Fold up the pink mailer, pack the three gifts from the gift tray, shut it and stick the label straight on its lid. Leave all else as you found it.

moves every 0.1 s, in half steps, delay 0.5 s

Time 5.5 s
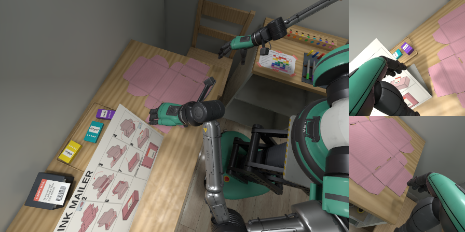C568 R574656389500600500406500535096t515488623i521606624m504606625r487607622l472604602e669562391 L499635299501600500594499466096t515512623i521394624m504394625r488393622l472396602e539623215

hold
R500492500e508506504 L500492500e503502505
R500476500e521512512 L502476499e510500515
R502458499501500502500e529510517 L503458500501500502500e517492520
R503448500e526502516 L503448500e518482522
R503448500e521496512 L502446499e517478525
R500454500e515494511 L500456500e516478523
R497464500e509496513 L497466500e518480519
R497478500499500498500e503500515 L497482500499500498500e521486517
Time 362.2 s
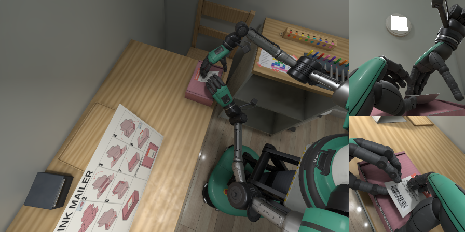C568 R556670377515597480403510476096t515488623i521606624m504607625r487607622l472604602e644639361 L553664363467526591550586493026t515474624i521433626m504432625r487432621l472430610e570667234

Rm499502501
hold
hold
hold
hold
hold
hold
Rm499501501
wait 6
L503500497
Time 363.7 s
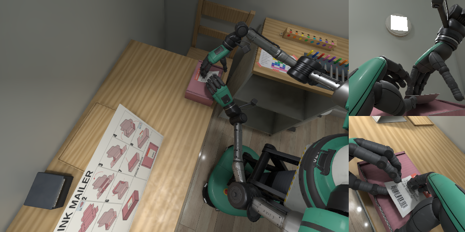C568 R556670377515597480403510477096t515488623i521606624m504607625r487607622l472604602e644639361 L553664363467526591550586493026t515474624i521433626m504432625r487432621l472430610e570667234

Rm499501502 L512500493
L516502492
L516502492
L514500493
L512500493
Rm499501500 L507502495
L502502499
hold
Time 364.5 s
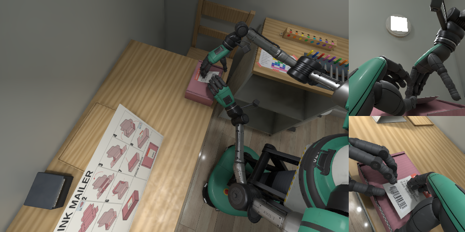C568 R556670377515597480403510477096t515488623i521606624m504606626r487607622l472604602e644639361 L555664361467527591550586493026t515474624i521433626m504432625r487432621l472430610e571668233

hold
hold
hold
hold
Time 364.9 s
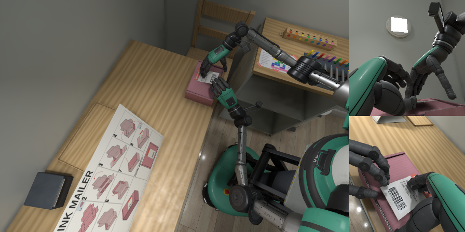C568 R556670377515597480403510477096t515488623i521606624m504606626r487607622l472604602e644639361 L558664360467527591550586493026t515474624i521433626m504432625r487432621l472430610e573669231

hold
hold
Rm498501501
hold
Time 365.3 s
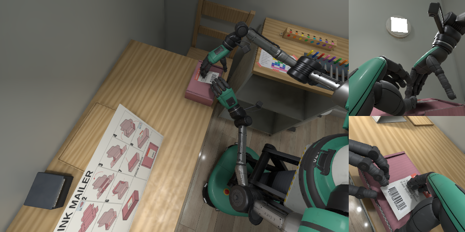C568 R556670377515597480403510477096t515488623i521606624m504607625r487607622l472604602e644639361 L558664360467527591550586493026t515474624i521433626m504432625r487432621l472430610e573669231

hold
hold
Rm499501501
hold
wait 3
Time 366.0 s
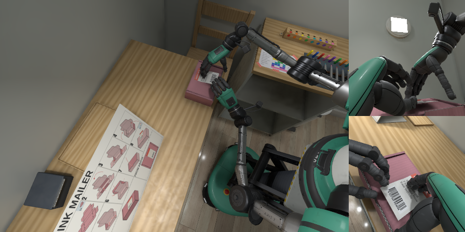C568 R556670377515597480403510476096t515488623i521606624m504607625r487607622l472604602e644639361 L558664360467526591550586493026t515474624i521433626m504432625r487432621l472430610e573669231

hold
hold
hold
hold
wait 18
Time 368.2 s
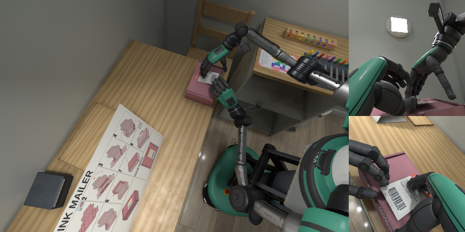C568 R556670377515597480403510476096t515488623i521606624m504607625r487607622l472604602e644639361 L558664360467526591550586493026t515474624i521433626m504432625r487432621l472430610e573669231

hold
hold
hold
Rm500501501
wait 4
Rm499501501
hold
hold
L498482484
L495462463e484506461
L486450444497502503500
Rm498500501 L477448432492504507500
L470454424489504510500
L466458421488506513500e455484412
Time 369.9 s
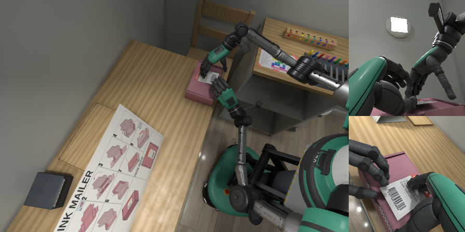C568 R556670378515597480403510477096t515488623i521606624m504607625r487607622l472604602e644639361 L558664359467527591550586493026t515474624i521433626m504432625r487432621l472430610e573669231

L464462420486506514500e450474410
L465464421486506514500e451466414
L469470435487504511500
L476478451490504508500
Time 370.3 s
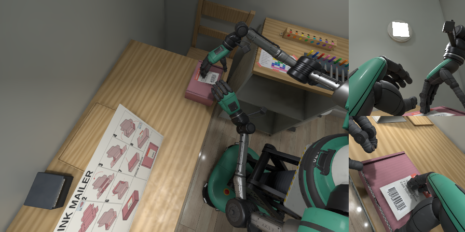C568 R556670377515597480403510477096t515488623i521606624m504606625r487607622l472604602e644639361 L555653346468529590547587489026t515474624i521433626m504432625r487432621l472430610e568670220

Rm499501501 L486488473
L495496493499502503500
hold
L497502503
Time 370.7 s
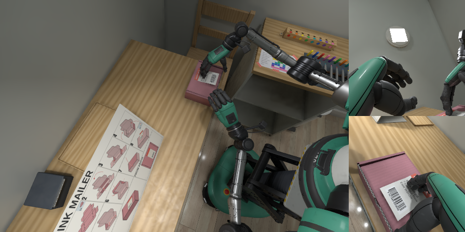C568 R556670377515597480403510476096t515488623i521606624m504606625r487607622l472604602e644639361 L549645329468535588537590478026t515474624i521433626m504432625r487432621l472430610e558666201

hold
hold
hold
Rm499501501
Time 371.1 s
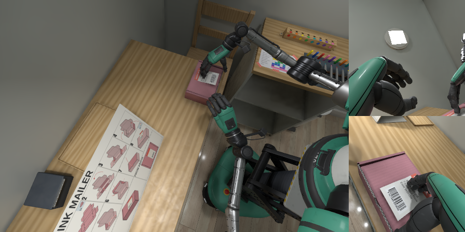C568 R556670377515597480403510476096t515488623i521606624m504606625r487607622l472604602e644639361 L547643324469537588534590474026t515474624i521433626m504432625r487432621l472430610e554661193

R508520497
R521520492
R534518488
R541518483m501496502
R541518483m502492503
R541518485m502489503
R541518485m502486503
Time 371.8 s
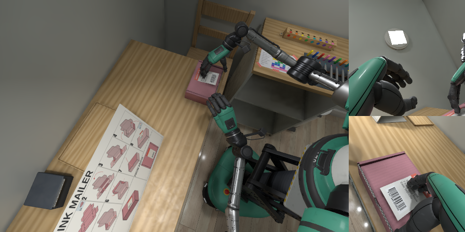C568 R556670377515597480403510477096t515488623i521606624m504607625r487607622l472604602e645640361 L546643324469537588534590474026t515474624i521433626m504432625r487432621l472430610e554661193

R544518486m502484504
R544518486m502483504
R543518484m502481504
R538518486m501480503
